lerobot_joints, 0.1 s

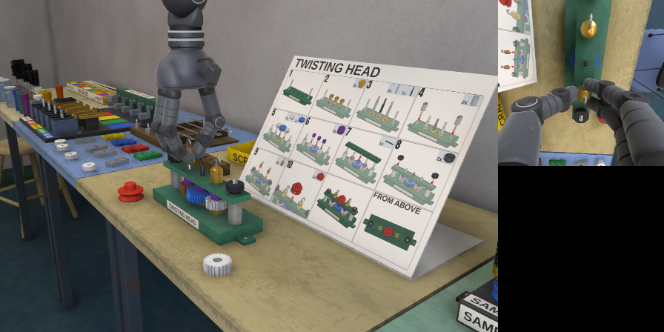R joints 131 9 -120 117 -53 27 8, 602 74 108, 0 -1 -100, -99 -14 0, 6, tips 0 -15 176, 15 13 177, -15 16 178. Torso joints 466. Base. Camera 316 -657 334, 46 83 -31, 88 -48 0
{"j1.pos": 131.5, "j2.pos": 9.4, "j3.pos": -120.5, "j4.pos": 117.4, "j5.pos": -52.5, "j6.pos": 26.5, "j7.pos": 7.6, "grip.pos": 4, "thumb_x.pos": 0.0, "thumb_y.pos": -14.6, "thumb_z.pos": 175.8, "index_x.pos": 15.2, "index_y.pos": 12.8, "index_z.pos": 177.2, "middle_x.pos": -15.2, "middle_y.pos": 15.9, "middle_z.pos": 178.2, "t1.pos": 466.4, "forward.pos": 0.0, "left.pos": 0.0, "turn_left.pos": 0.0}

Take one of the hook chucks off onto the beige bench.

{"j1.pos": 132.8, "j2.pos": 9.4, "j3.pos": -120.4, "j4.pos": 117.2, "j5.pos": -52.2, "j6.pos": 27.9, "j7.pos": 7.6, "grip.pos": 0, "thumb_x.pos": 0.0, "thumb_y.pos": -5.5, "thumb_z.pos": 172.3, "index_x.pos": 15.2, "index_y.pos": 7.3, "index_z.pos": 175.7, "middle_x.pos": -15.2, "middle_y.pos": 7.0, "middle_z.pos": 174.7, "t1.pos": 466.5, "forward.pos": 0.1, "left.pos": 0.1, "turn_left.pos": 0.0}
